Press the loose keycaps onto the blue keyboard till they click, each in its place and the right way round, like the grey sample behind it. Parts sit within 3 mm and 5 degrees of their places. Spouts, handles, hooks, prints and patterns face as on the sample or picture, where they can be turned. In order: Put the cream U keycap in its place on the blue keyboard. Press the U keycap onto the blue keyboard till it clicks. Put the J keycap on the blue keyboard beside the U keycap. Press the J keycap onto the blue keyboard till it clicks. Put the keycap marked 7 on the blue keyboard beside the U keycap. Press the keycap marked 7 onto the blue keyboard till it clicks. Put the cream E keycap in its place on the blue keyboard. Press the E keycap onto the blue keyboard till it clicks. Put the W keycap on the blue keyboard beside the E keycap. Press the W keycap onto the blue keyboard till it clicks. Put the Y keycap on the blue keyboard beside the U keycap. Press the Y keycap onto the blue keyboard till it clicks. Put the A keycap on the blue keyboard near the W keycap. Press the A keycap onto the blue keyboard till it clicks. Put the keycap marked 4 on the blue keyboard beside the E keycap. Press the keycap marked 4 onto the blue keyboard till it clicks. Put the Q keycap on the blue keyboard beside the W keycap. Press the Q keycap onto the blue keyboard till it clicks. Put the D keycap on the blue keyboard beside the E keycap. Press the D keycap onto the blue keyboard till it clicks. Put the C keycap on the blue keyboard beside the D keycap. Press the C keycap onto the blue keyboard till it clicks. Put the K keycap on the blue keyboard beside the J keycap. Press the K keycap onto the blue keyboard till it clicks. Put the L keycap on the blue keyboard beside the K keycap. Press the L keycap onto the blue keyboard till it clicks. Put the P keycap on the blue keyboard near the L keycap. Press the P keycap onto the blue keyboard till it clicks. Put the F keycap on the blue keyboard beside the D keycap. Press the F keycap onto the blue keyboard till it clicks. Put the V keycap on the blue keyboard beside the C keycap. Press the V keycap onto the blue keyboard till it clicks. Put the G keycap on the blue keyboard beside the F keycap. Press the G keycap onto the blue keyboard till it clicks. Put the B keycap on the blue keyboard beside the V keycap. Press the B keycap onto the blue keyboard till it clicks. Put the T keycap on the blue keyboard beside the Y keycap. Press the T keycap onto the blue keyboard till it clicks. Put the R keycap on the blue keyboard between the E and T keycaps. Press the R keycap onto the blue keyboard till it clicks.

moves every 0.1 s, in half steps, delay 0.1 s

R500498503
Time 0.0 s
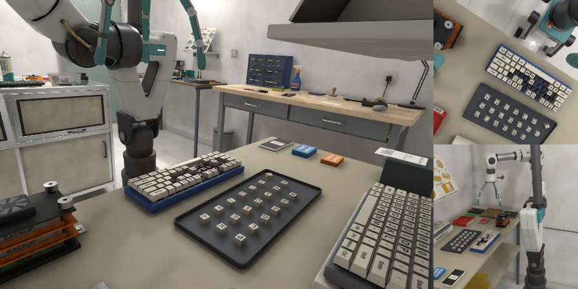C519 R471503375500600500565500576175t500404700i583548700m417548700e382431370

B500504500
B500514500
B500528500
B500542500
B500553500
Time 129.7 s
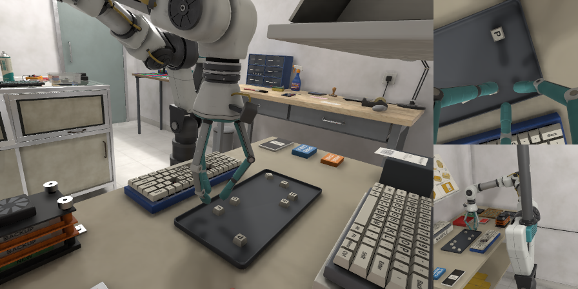C519 R506560351500600501400500499025t500481700i516509699m484510700e430464390

R559528431499492499500e586528479
R544526450497492497500
R524520470
R512512486
hold
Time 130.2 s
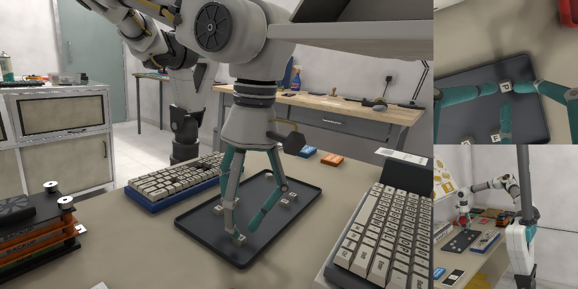C519 R515566339501600500400501494025t500481700i516509699m484510700e442468387

hold
hold
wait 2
R501506504
R503516506
R503520506500498500500
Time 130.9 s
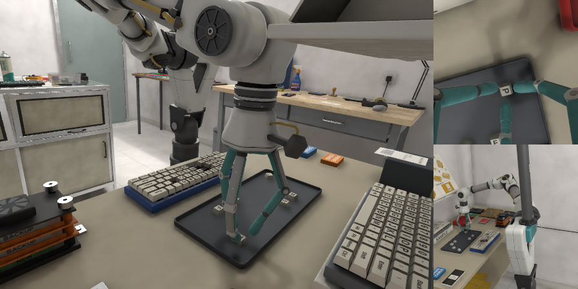C519 R516567339501600500400501494025t500481700i516509699m484510700e443468387

R501516504t500503500i498499500m503498500
Rt500505500i496498500m504497500
R500500503499500499500t500505500m504497500
Rt500505500i496498500m505497500
Rt500501500i500500501m501500500
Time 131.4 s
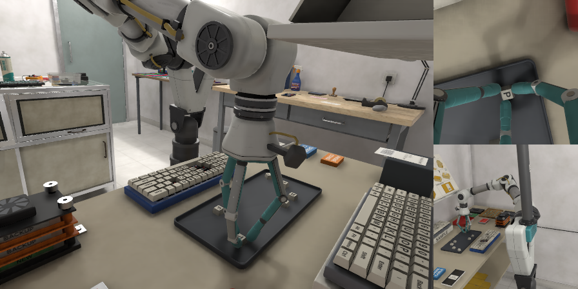C519 R516570339501600500400501494016t500486700i513508700m488507700e443469387

Rt500501499i498499499m502499499
hold
R498492504
R498486504
R498470504i499499500
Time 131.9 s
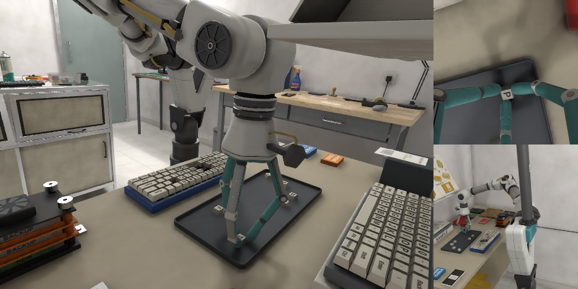C519 R516569340501600499400501494016t500486699i513508699m488507700e443469387

R497458506500496500500
R491448514500488500500
R480448523499476501500
R467456538499458501500
R453468553500440503500
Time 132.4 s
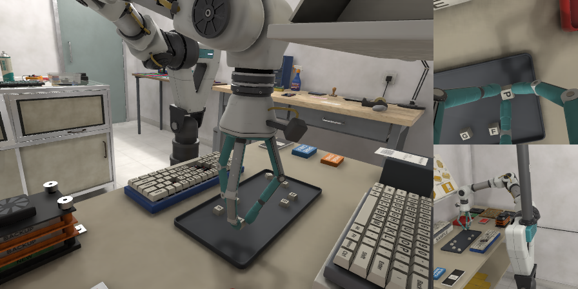C519 R513560342501600499402501482016t500486699i513508700m488507700e438465389

R441482566501426501500t500501500
R432490577501418501500
R427496583501414501500e399536513
R424498585500410503500i498499499e400548515
R424500585500410503500
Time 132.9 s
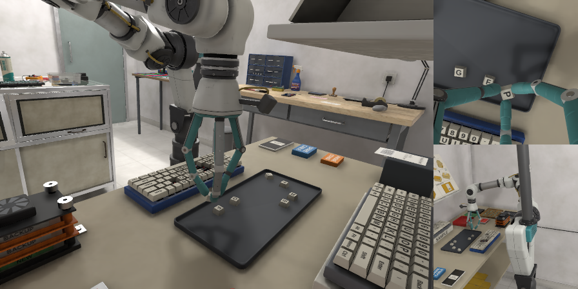C519 R500558357501600499428500431016t500486699i513508700m488507700e418469392

R425502584500410503500
R429504580501412501500
R435506575503416503500
R447506564503424503500
R461506549501436501500m501499500
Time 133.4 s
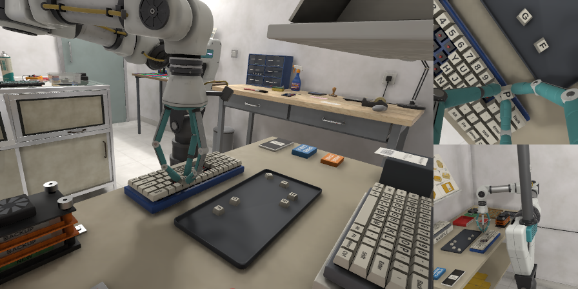C519 R486560373501600500482500402016t500486699i513507699m488507700e399484397

R476504533501454501500
R485502519501472501500
hold
Ri499499500
hold
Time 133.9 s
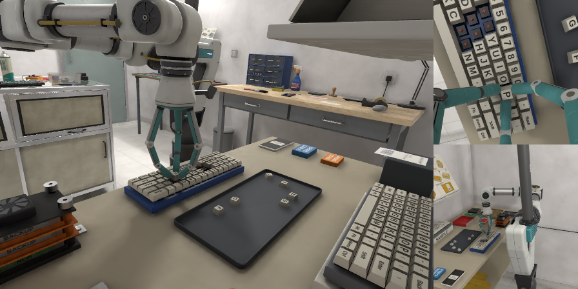C519 R482561378500600501504501400016t500486699i513507699m488507700e396490399

hold
R499504501499496501500
R499508501499494501500
R499510501
hold
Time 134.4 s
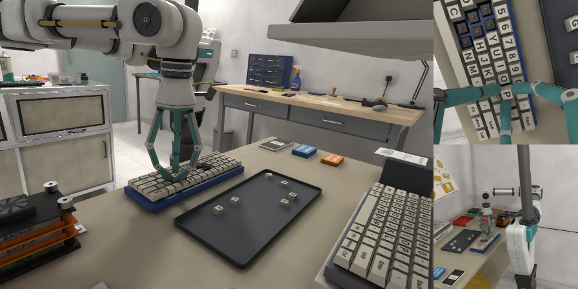C519 R482562377499600500507500400016t500486699i513508699m488507700e396490399

Rt500501500i499500500m501500500
Rt500499500i501500500m499500500
Rt500498500i501501500m499501500
Rt500497500i502501500m498501500
Rt500497500i503502500m496502500
Ri502501500m497502500
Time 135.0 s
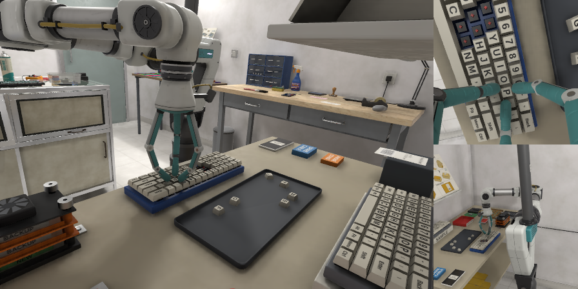C519 R482562377499600500507500400020t500483700i515509700m486508700e396490399

hold
hold
R500492503
R500488503
hold
hold
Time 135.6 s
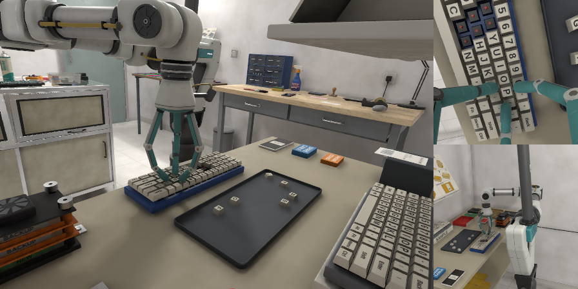C519 R482561377499600500507500400024t500482700i516509700m484510700e396490399

hold
hold
R501498501t500505500i495497500m505497500
R501498499
Rt500505500m505497500
Rt500505500i495497500m506497499
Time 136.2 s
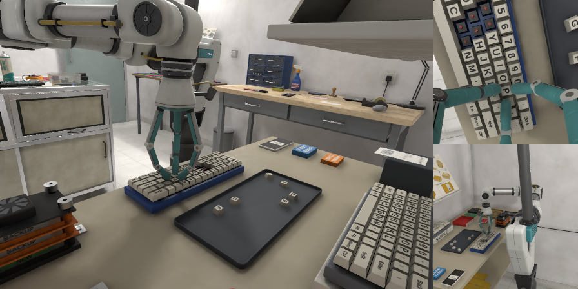C519 R482561377499600500507500400013t500488700i511507700m489506700e396489399

R501498501t500505500i495497500m505497500
R501500501t500505500i495497500m505497500
R500504503t500505500i495497500m504497500
R500508503t500505500i495497500m505497500
R500514503t500502499i498499499m503498499
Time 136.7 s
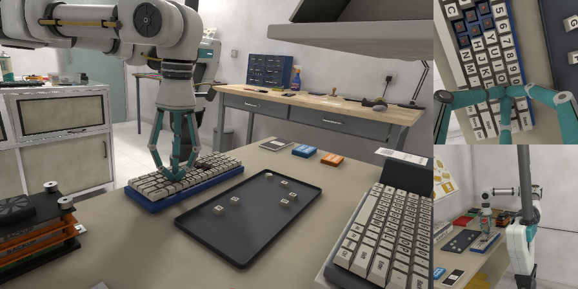C519 R482562377499600500507500400000t500494700i505503700m494503700e396489399

R501520504t500503499i497498499m504498499
R500528503i497498499
R500534503
R499534501
hold
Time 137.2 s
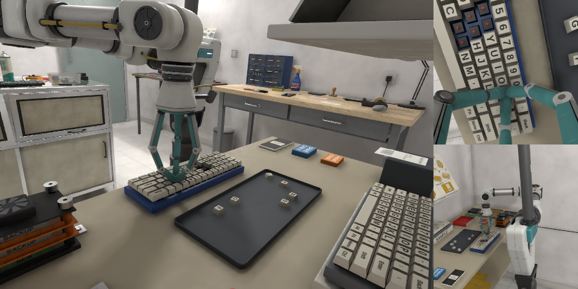C519 R482563377500600499507499400000t500495699i505503699m495503699e397488398

Rm504498500
hold
hold
R499510501
R499490501
R506484497t500498500i501500500m500500501
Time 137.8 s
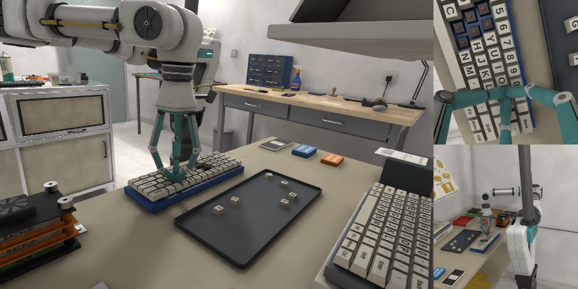C519 R482562377499600500507500400000t500494700i505503700m495503700e397488398

R518482490t500492500i507504500m493504500
R544482477t500488500i510506500m490506500e543446482
R568490462i509506500m490506499e574426474
R590504448499502499500e599416470
R598518441499504499500t500498500i502501500m498501500e611426470
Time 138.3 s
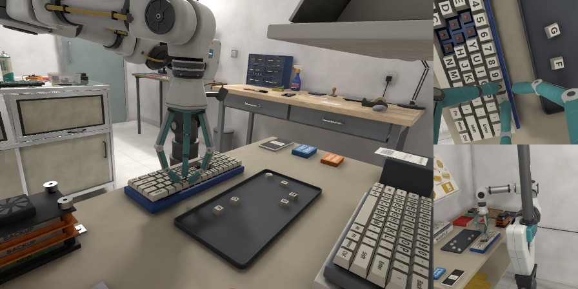C519 R492561370499600500507501400023t500482700i515509700m484509699e408476394

R593524445e608450473
R579526453
R553520469499502499500
R528512483
R510504496
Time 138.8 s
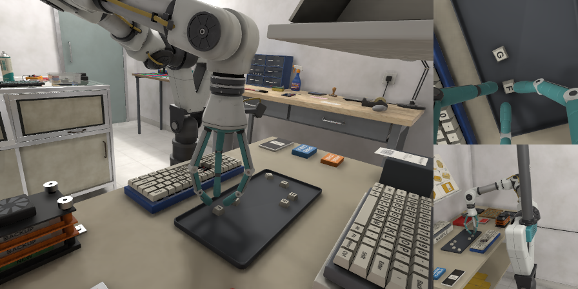C519 R507566361499600500504500400025t500481700i516509700m484509700e426469390

R501500501
hold
hold
R497508506
R497516508
R497520508
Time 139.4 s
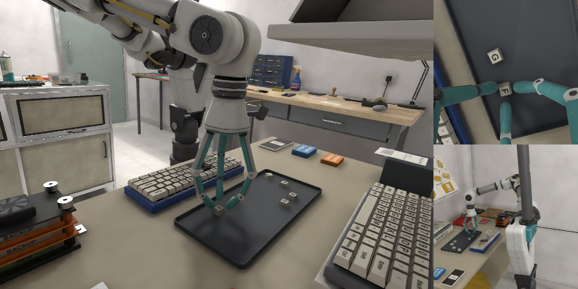C519 R507568361499600500504500400025t500481700i516509700m484509700e426469390

R500516506
R500508503
hold
hold
Rt500503500i497498500m503498500
Rt500506500i495497500m505497500
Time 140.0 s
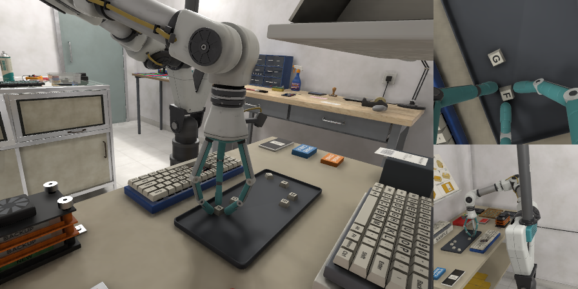C519 R507570361499600500504500400024t500481700i516509700m484509700e426470389

Rm505497500
Rt500506500i495497500m505497500
Rt500502499i498499499m503499499
hold
hold
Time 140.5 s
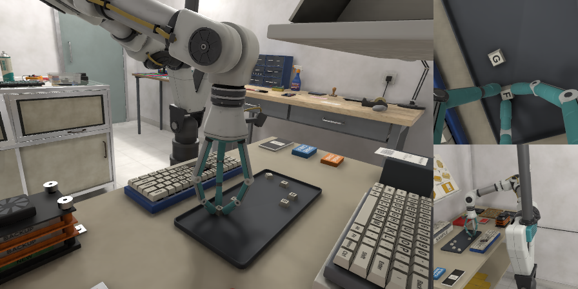C519 R507570361499600500504500400016t500486700i512507700m488507700e426470389

R500492503m502498499
R498484504
R500470506
R497458511
R493450531
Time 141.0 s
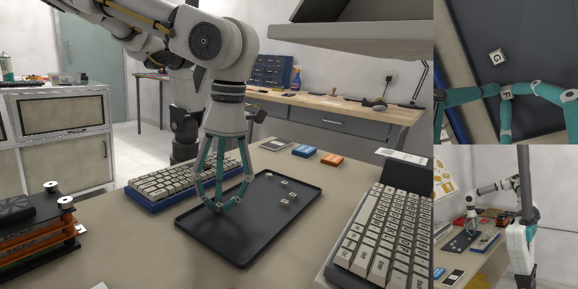C519 R506566361500600500504500400016t500486699i512507700m488507700e425468390

R484448557
R476458592
R469472617e441518513
R465490634e441522513
R465500637e450528510
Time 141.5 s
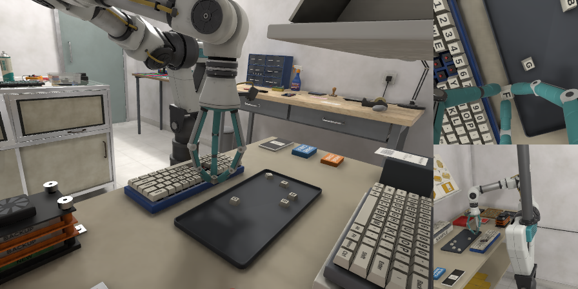C519 R502559379500600499504499400016t500486699i512507700m488507700e416469393

R468506629
R473506611
R482504578503500500500
R488502546
R493500522
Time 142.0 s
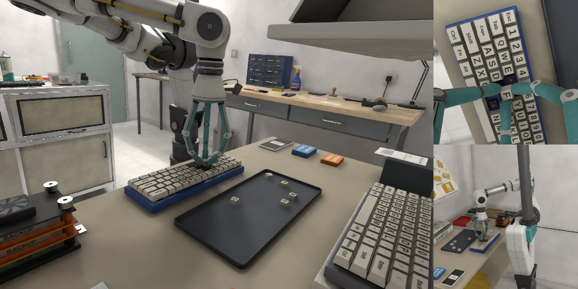C519 R497560400500600500504500400016t500486699i512507700m488507700e410471395

hold
hold
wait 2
R501504501500498500500
R501508501
R501510501
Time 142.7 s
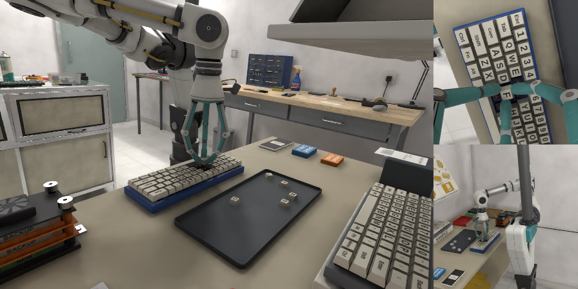C519 R497561401500600501505501400016t500486699i512507700m488507700e410472394

Rm501499499
Rt500501500i500499500m501500500
Rt500499500i501500500m499500500
Rt500498500i501501500m499501500
Rt500498500i502501500m498501500
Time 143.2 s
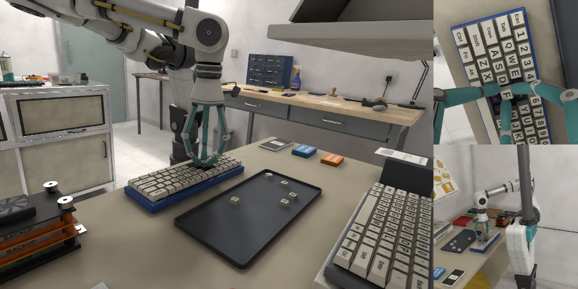C519 R497562401500600500505500400017t500485700i513508700m487508700e410472394

Rt500497500i503502500m498501500
Rm497501500
hold
hold
R501492504
R501488504
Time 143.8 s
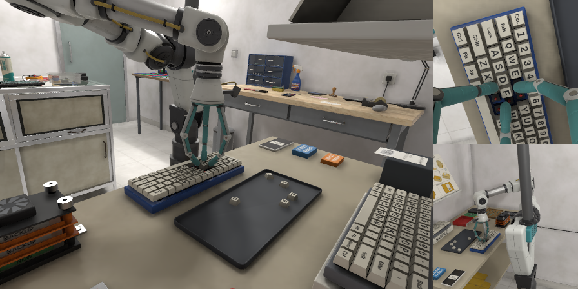C519 R497562401500600501505501400025t500481700i516510700m484509700e410472394

hold
hold
hold
hold
R500498500t500505500i495497500m505497500
R499498499
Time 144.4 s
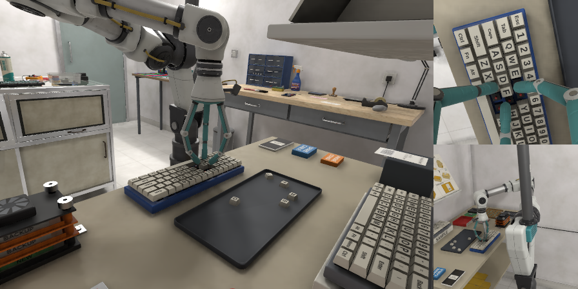C519 R497561401500600501505501400023t500483700i515509700m485509700e410471394

Rt500505500i495497500m505497500
R500498500t500505500i495497500m505497500
R501500501t500505500i495497500m505497500
Rt500505500i495497500m505497500
R500504503t500505500i495497500m505497500
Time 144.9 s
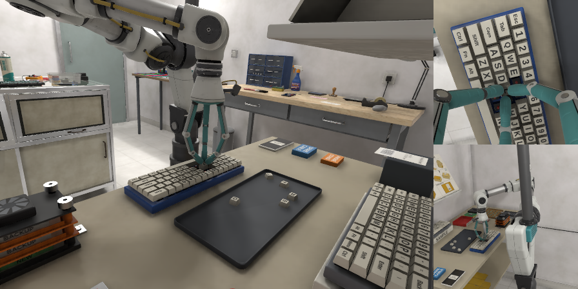C519 R497561400500600501505501400003t500491700i507504700m493504700e410471394

R500508503t500505500i495497500m505498500
R500516503t500502499i497498499m503498499
R500520503t500503499i496498498m504498498
R500530503
R500534503m505498499
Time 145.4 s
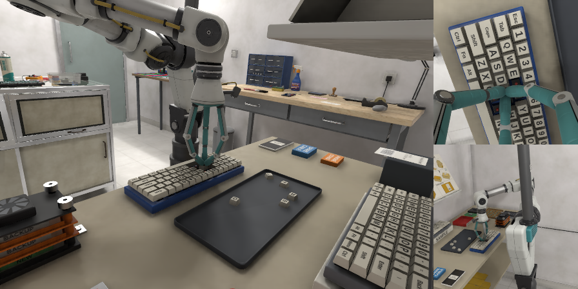C519 R497563400500600500505500400000t500494699i505503699m494503699e411471394

R499534501
R499534501
hold
hold
R499510501
R500490500m505497500
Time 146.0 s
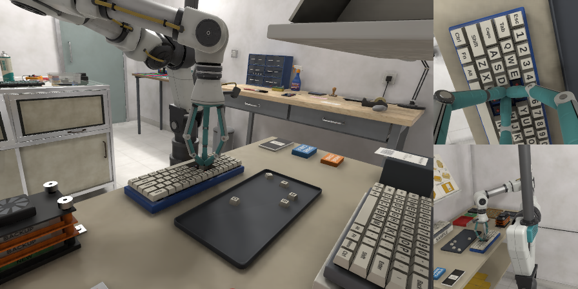C519 R497563400500600500505500400000t500495699i505504699m494504699e411471394

R503484500t500498500i500499500m501499500
R511480501t500492500i506503500m494503500
R531478502t500488500i510506500m490506500
R552478498i510506500m490506500
R580484495
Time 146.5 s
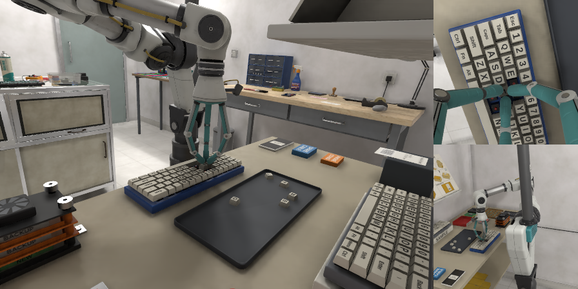C519 R501560399500600501505501400020t500483700i514508699m486508700e415467394

R600488491e601454487
R614494489499498499500t500499500e618462487
R622498486e622474489
R625506486
R625512486
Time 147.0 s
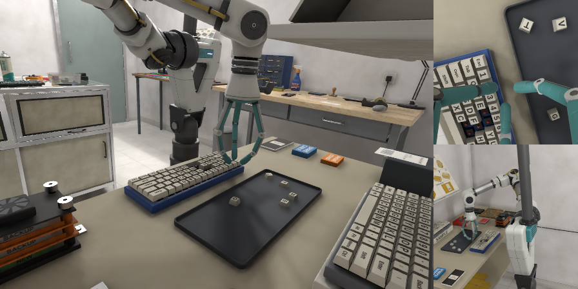C519 R524559396499600500506500400025t500481700i516510699m484509699e440458391

R618520487
R607526490
R585528493
R563526495
R537520496497500497500
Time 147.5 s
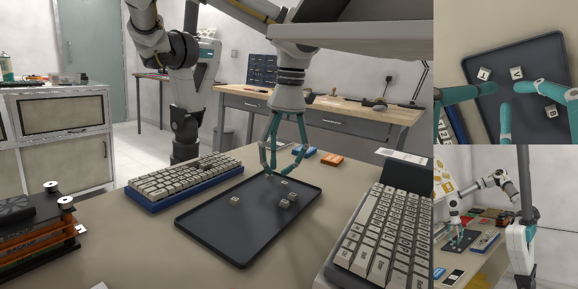C519 R544564393499600500506501400025t500481700i516510699m484509699e462458392

R518512499
hold
R500500503
hold
hold
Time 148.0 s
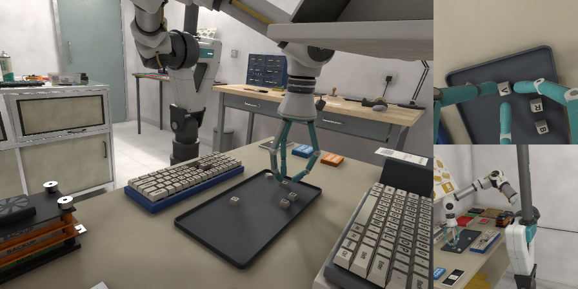C519 R548566392501600499506499400025t500481700i516510699m484509699e465459392

hold
R500502506
R498504507
R497510508
R498514507
R498514504
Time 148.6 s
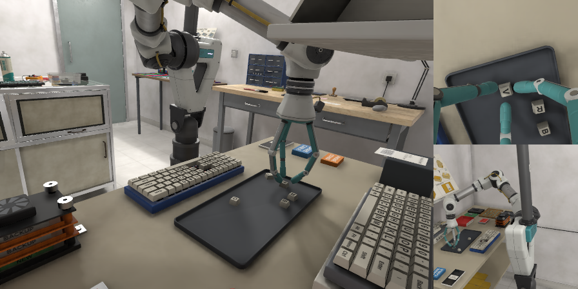C519 R548568393501600499506499400025t500481700i516510699m484509699e465459392

R500512503
R500508503
hold
hold
Rt500503500i498499500m502499500
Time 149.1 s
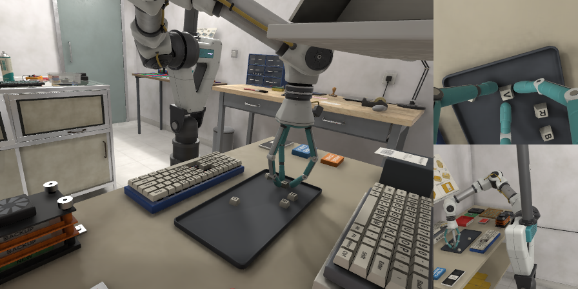C519 R548570393500600499506499400024t500481700i516510699m484509699e466460391

Rt500506500i496498500m504498500
Rm504498500
Rt500506500i496498500m504498500
Rt500501500i500499500m501500500
Rt500502499i499499499m502499499
R500496503t500501499
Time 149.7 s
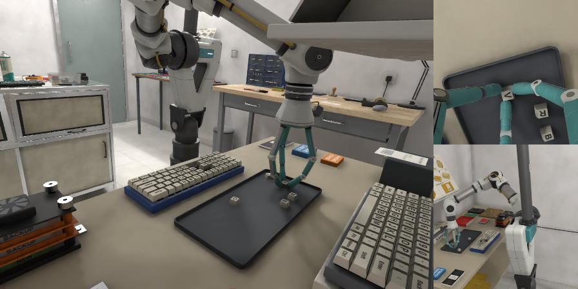C519 R548570393501600499506499400017t500487700i513508700m487508700e466460391

R500492503i498499499
R500484503
R498472504m501499500
R493458504
R478450506
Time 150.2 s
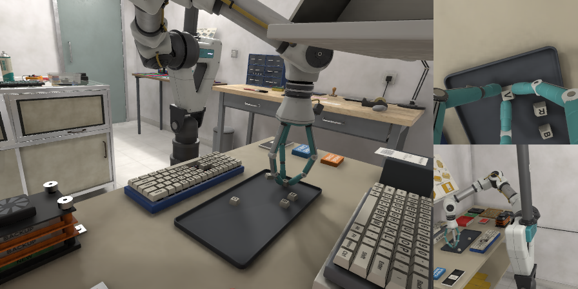C519 R547566393501600499506499400017t500487700i513508699m487508700e464459392

R461446508e449488497
R433458512
R406470515
R382484518501502501500m502498499
R367492520
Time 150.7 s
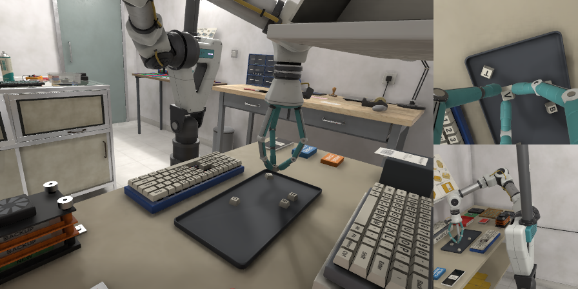C519 R536559395501600499506499400017t500487700i513508699m487508700e448456392

R362498523
R360502524e353548504
R364504523e354564508
R371506522e358582513
R393506519
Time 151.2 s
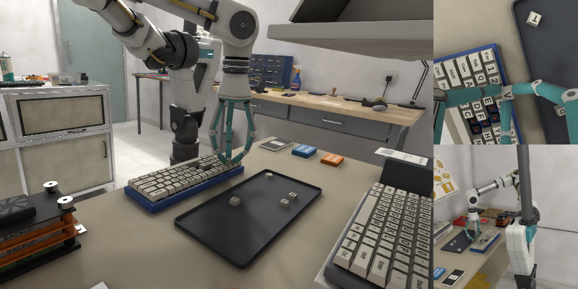C519 R507559400501600500505500400016t500487700i513508699m487507699e417466394

R416506517500502503500
R446504511m501499500
R470504508
hold
Rm502499499
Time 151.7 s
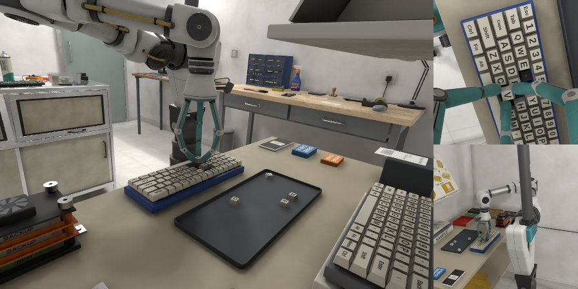C519 R492560402500600500504500400017t500487700i513508699m487508700e404476396

R500498503501500501500
hold
hold
hold
R498502504500498500500
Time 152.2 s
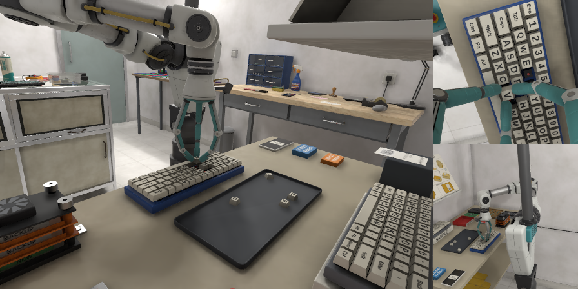C519 R492561402500600501504501400016t500487700i513508699m487508699e405476396

R496508504500496500500
hold
R498504504i499499500m501499500
Rt500501500m501500500
Rt500499500i501500500m499500500
